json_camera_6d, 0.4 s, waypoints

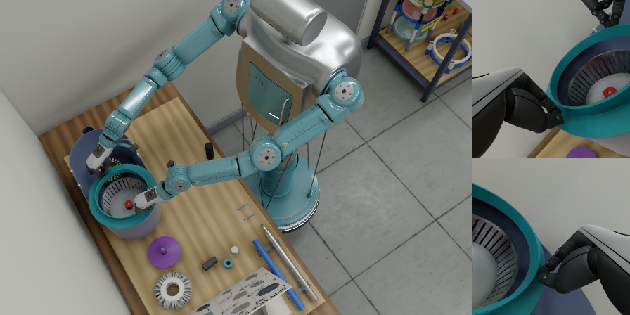R -487 60 1717, -14 58 81, -70 52 -49, 0, tips 14 37 124, 19 48 125, 7 44 68. L -313 179 1651, -18 52 83, 91 -24 34, 0, tips 15 -39 125, 17 -50 125, 6 -43 73. Base. Camera 1775, -2 -46 -89
{"right": {"position": [-0.487, 0.060, 1.717], "rotation": [0.696, 0.635, -0.336, -0.705, 0.515, -0.488], "gripper": 0.000, "thumb": [0.014, 0.037, 0.124], "index": [0.019, 0.048, 0.125], "middle": [0.007, 0.044, 0.068]}, "left": {"position": [-0.313, 0.179, 1.651], "rotation": [-0.377, -0.820, 0.431, 0.909, -0.237, 0.344], "gripper": 0.000, "thumb": [0.015, -0.039, 0.125], "index": [0.017, -0.050, 0.125], "middle": [0.006, -0.043, 0.073]}, "base": [0.000, 0.000, 0.000]}

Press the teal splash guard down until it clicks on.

{"right": {"position": [-0.487, 0.069, 1.731], "rotation": [0.697, 0.630, -0.343, -0.705, 0.513, -0.489], "gripper": 0.000, "thumb": [0.015, 0.043, 0.122], "index": [0.019, 0.048, 0.124], "middle": [0.006, 0.044, 0.068]}, "left": {"position": [-0.313, 0.187, 1.666], "rotation": [-0.377, -0.820, 0.431, 0.908, -0.237, 0.344], "gripper": 0.000, "thumb": [0.015, -0.043, 0.123], "index": [0.018, -0.051, 0.125], "middle": [0.006, -0.043, 0.073]}, "base": [0.000, 0.000, 0.000]}
